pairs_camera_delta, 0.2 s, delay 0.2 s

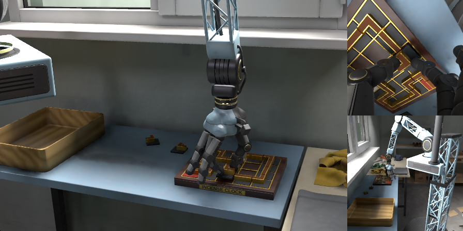R 149 139 1289, 6 94 34, -92 19 -36, 20, tips 0 -22 175, 30 95 176, 0 21 177, -30 101 175. Camera 624, -3 -94 -33

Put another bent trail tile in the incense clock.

position x=+0 y=+13 z=+4 rotation rx=+0.3 ry=-0.1 rz=-0.1 grip=-15 thumb thumb_x=+0 thumb_y=+10 thumb_z=-3 index index_x=+0 index_y=+0 index_z=+0 middle middle_x=+0 middle_y=-14 middle_z=-5 ring ring_x=+0 ring_y=+6 ring_z=-4
